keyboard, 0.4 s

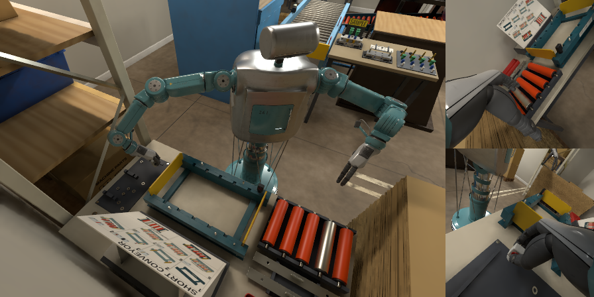R -341 868 659, 6 98 19, 95 1 -32, 14, tips 15 32 124, 21 61 125, 4 61 126. L 500 695 478, 0 100 0, 69 0 72, 96, tips 15 12 123, 21 -106 124, 4 -106 125. Base. Camera 941, 1 76 65, 100 -1 0

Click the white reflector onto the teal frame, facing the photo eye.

R> d41 r72 s42 e15 x14
